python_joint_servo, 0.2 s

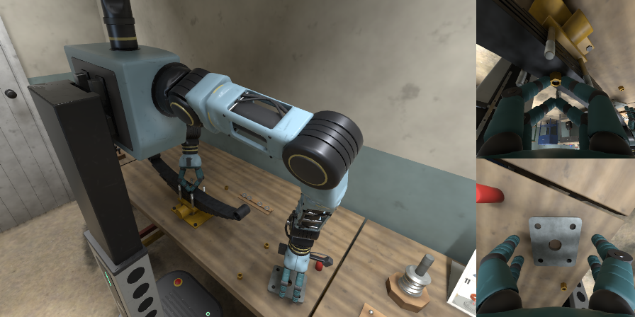R joints 28 92 -95 105 -118 26 9, 195 -471 60, 0 1 -100, -93 -37 0, 106, tips 18 -61 131, 19 61 131, -19 61 131, -19 -61 131. L joints 76 22 -126 117 -106 41 50, 200 -3 142, -30 -29 -91, 70 -72 0, 11, tips 19 14 130, 19 -14 131, -19 -5 128, -19 6 128. Torso joints 892. Base. Camera -245 -627 740, 64 56 -52, 66 -75 2
right.servo_j([0.480, 1.602, -1.657, 1.827, -2.058, 0.449, 0.150])
right.gripper.move(0.106)
right.move_thumb(0.018, -0.061, 0.131)
right.move_index(0.019, 0.061, 0.131)
right.move_middle(-0.019, 0.061, 0.131)
right.move_ring(-0.019, -0.061, 0.131)
left.servo_j([1.326, 0.389, -2.197, 2.039, -1.857, 0.715, 0.881])
left.gripper.move(0.011)
left.move_thumb(0.019, 0.014, 0.130)
left.move_index(0.019, -0.014, 0.131)
left.move_middle(-0.019, -0.005, 0.128)
left.move_ring(-0.019, 0.006, 0.128)
torso.move(0.892)
base.move(0.000, 0.000, 0.000)

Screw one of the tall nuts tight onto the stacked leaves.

right.servo_j([0.480, 1.602, -1.657, 1.828, -2.059, 0.449, 0.151])
right.move_thumb(0.019, -0.061, 0.131)
left.servo_j([1.346, 0.347, -2.198, 2.001, -1.735, 0.748, 0.670])
left.gripper.move(0.000)
left.move_thumb(0.018, 0.001, 0.125)
left.move_index(0.020, 0.006, 0.121)
left.move_middle(-0.019, 0.007, 0.121)
left.move_ring(-0.019, -0.007, 0.121)
